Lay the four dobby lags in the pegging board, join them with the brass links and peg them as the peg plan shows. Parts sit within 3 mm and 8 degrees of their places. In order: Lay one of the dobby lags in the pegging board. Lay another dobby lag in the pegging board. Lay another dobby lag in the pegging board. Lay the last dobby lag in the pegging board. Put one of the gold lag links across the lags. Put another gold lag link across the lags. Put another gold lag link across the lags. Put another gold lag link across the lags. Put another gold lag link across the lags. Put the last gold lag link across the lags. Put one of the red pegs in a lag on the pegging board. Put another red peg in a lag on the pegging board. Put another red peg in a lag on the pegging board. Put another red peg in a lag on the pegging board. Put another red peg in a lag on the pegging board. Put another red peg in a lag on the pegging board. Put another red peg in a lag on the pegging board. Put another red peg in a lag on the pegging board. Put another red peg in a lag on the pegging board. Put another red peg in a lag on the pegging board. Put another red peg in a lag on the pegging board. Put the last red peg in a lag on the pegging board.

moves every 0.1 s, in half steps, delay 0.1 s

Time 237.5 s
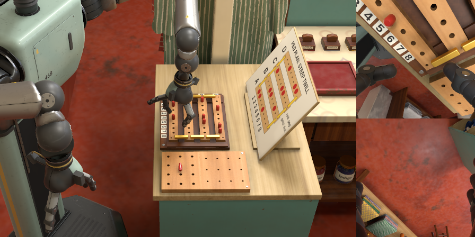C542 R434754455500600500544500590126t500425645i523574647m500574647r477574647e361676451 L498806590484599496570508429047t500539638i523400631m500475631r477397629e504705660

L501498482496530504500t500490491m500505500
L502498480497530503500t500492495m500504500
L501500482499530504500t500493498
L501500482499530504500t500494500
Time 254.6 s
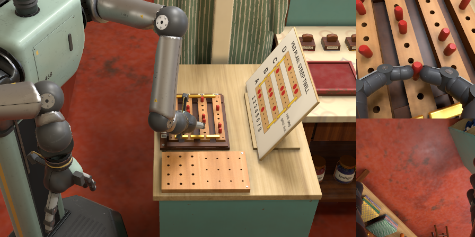C542 R434754455500600500544500590126t500425645i523574647m500574647r477574647e360676451 L510817595522567571596499470006t500514629i523405636m500490631r477405635e493707583

hold
L499500499
hold
L497500497
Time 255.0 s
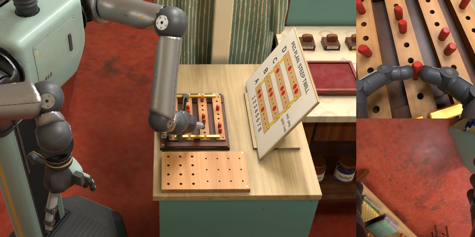C542 R434754455500600500544500590126t500425645i523574647m500574647r477574647e360676451 L510817594522567571596499470006t500514629i523405636m500490631r477405635e493707582

L497500497
L499502499
L499502499
L500504500
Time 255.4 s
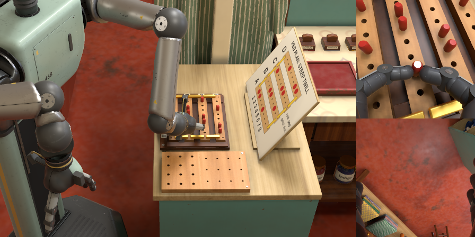C542 R434754455500600500544500590126t500425645i523574647m500574647r477574647e361676451 L510817594522567571596500470006t500514629i523405636m500490631r477405635e493707581

L499504501
hold
hold
Lt500499499m500501500
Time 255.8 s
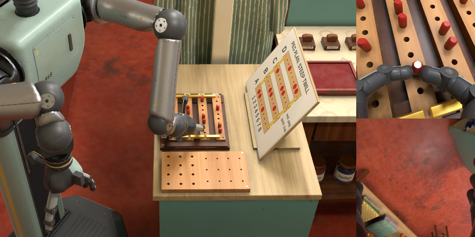C542 R434754455500600500544500590126t500425645i523574647m500574647r477574647e360676451 L510818593522567571596499470006t500514629i523405636m500490631r477405635e493708581

Li500499499
Lt500501500i500499500m500499500
hold
L500500503t500502500i500499499
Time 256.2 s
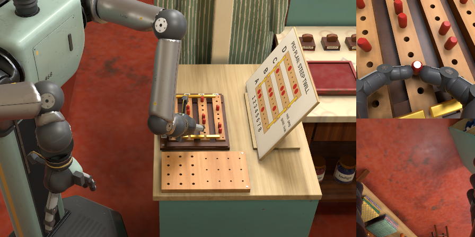C542 R434754455500600500544500590126t500425645i523574647m500574647r477574647e360676451 L510818593522567571596499470006t500514629i523406637m500489631r477405635e493708581

Lt500502500m500498500
Lt500504500i500498498m500496500r500498498
Lt500506500i500495496m500492500r500495496
Lt500507500i500494495m500491500r500494495
